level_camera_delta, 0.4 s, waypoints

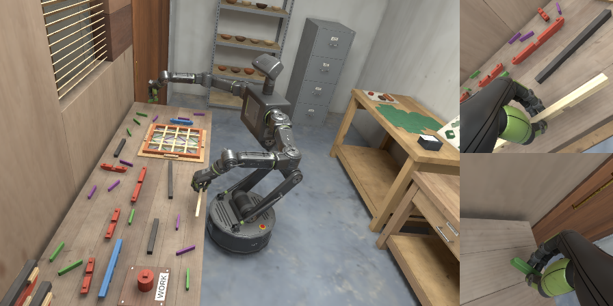R -417 902 1957, 0 100 1, -76 -1 66, 6, tips 15 35 124, 24 56 125, 7 55 126, -10 40 60, -21 40 54. L -3 898 1045, 0 100 0, 100 0 -1, 8, tips 15 -34 124, 24 -57 126, 7 -57 126, -10 -41 58, -21 -40 52. Base. Camera 984, 8 54 83, 99 -14 0

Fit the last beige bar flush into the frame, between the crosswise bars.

R525492394500500500494t501509498i499496499m499496498r500501497l500501498 L471481582500529500492t501491497i499505498m500504499r499499499l500499499 B500500500
